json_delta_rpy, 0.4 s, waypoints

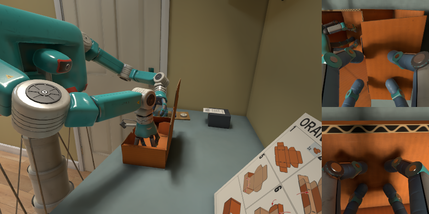R 463 19 17, 6 11 -99, 69 71 12, 35, tips 0 -23 122, 25 0 123, 0 25 123, -25 0 123. L 460 207 92, 5 -74 -67, -67 48 -57, 50, tips 0 31 123, 30 0 123, 0 -33 124, -31 0 123. Base. Camera 605 -529 373, -16 94 -30, 98 18 2

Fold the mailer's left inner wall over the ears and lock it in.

{"right": {"position": {"x": -3.1, "y": -3.8, "z": -11.0}, "rotation": {"roll": -0.2, "pitch": 0.0, "yaw": -0.1}, "grip": 0.44, "thumb": {"thumb_x": 0.0, "thumb_y": -18.1, "thumb_z": 4.7}, "index": {"index_x": 0.4, "index_y": 0.0, "index_z": 0.1}, "middle": {"middle_x": 0.0, "middle_y": 0.9, "middle_z": -0.1}, "ring": {"ring_x": -1.1, "ring_y": 0.0, "ring_z": 0.4}}, "left": {"position": {"x": 0.9, "y": -1.4, "z": -0.1}, "rotation": {"roll": -0.1, "pitch": 0.0, "yaw": 0.0}, "grip": 0.38, "thumb": {"thumb_x": 0.0, "thumb_y": -0.1, "thumb_z": 0.1}, "index": {"index_x": -0.1, "index_y": 0.0, "index_z": 0.3}, "middle": {"middle_x": 0.0, "middle_y": 2.1, "middle_z": -0.4}, "ring": {"ring_x": 0.0, "ring_y": 0.0, "ring_z": 1.0}}}
